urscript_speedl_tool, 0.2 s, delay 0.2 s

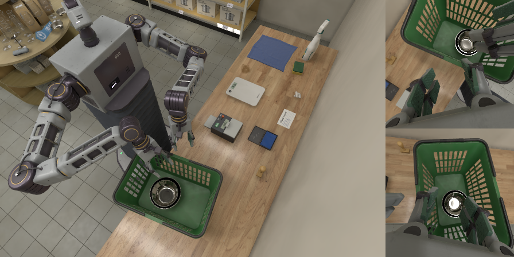R -172 884 311, 36 88 -30, -70 5 -71, 60. L -86 872 412, 1 96 -27, -95 -8 -31, 60. Camera 1205, -4 88 48, 100 5 0

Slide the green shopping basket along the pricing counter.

speedl(in_tool([0.008, -0.151, 0.066, 0.16, 0.17, -0.59]), a=5) # right
rq_move(118) # right
speedl(in_tool([-0.107, -0.072, -0.064, 0.00, 0.00, 0.00]), a=5) # left
rq_move(118) # left
